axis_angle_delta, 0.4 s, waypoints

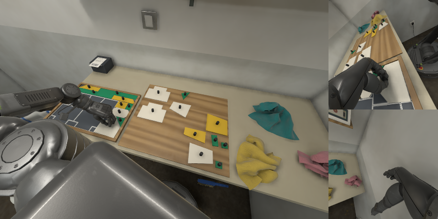R 347 -463 623, 0 0 -100, 87 -50 0, 96, tips 15 -12 123, 21 106 124, 4 106 125, -13 107 122, -28 104 102. L 187 476 30, -3 -5 -100, -51 86 -3, 5, tips 15 -35 124, 23 -54 126, 6 -56 125, -10 -43 56, -22 -41 51. Base. Head 33 52. Camera 53 42 600, 51 34 -79, 55 -84 0

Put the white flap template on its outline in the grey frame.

right position: 0.0 0.0 0.0; rotation: 0.87 0.49 -0.03 0.1
left position: 0.0 -0.1 -0.2; gripper: 0.7; thumb: 0.0 0.1 0.0; index: 0.0 -0.1 0.0; middle: 0.0 -0.1 0.0; ring: 0.0 0.1 0.0; little: 0.1 0.1 0.1
base: 0.0 0.0 0.0
